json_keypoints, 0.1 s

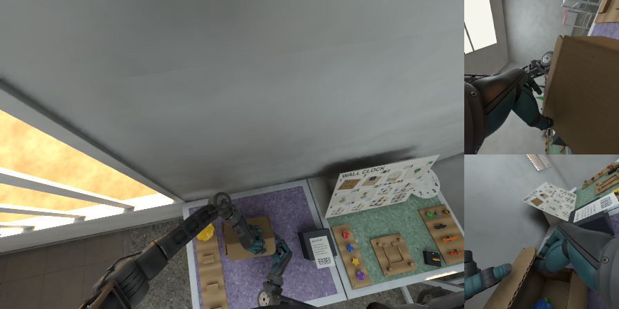R 160 -177 113, 96 13 -23, 13 -99 -1, 0, tips 15 35 124, 17 48 124, 7 45 63, -10 43 55. L 161 -114 168, -27 -75 -61, 93 -5 -36, 41, tips 15 -8 125, 15 -85 126, 6 -43 74, -10 -40 66. Base. Head -11 69. Camera 215 -11 989, 36 -7 -93, -20 -98 0
{"right": {"points": [44.1, -192.2, 140.7, 158.6, -167.2, 113.0, 161.1, -187.1, 112.9], "thumb": [15.4, 34.9, 123.5], "index": [17.3, 47.8, 124.0], "middle": [6.5, 45.4, 62.7], "ring": [-10.1, 43.3, 55.5]}, "left": {"points": [193.4, -24.5, 241.0, 189.3, -115.7, 157.4, 132.5, -112.7, 179.1], "thumb": [15.1, -8.3, 124.7], "index": [15.3, -84.9, 125.6], "middle": [6.3, -43.4, 73.6], "ring": [-9.8, -40.3, 65.6]}, "base": [0.0, 0.0, 0.000], "head": [-0.199, 1.200]}

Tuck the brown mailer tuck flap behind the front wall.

{"right": {"points": [44.6, -192.2, 140.1, 159.0, -166.9, 112.3, 161.6, -186.7, 112.2], "thumb": [15.4, 47.9, 119.2], "index": [20.0, 35.7, 118.6], "middle": [6.5, 45.5, 62.7], "ring": [-10.1, 43.4, 55.4]}, "left": {"points": [182.1, -31.0, 230.2, 181.2, -122.1, 146.6, 124.6, -119.2, 165.5], "thumb": [15.1, -8.3, 123.7], "index": [15.3, -85.9, 125.6], "middle": [5.5, -43.4, 74.1], "ring": [-9.8, -40.3, 66.6]}, "base": [0.0, -0.1, 0.000]}
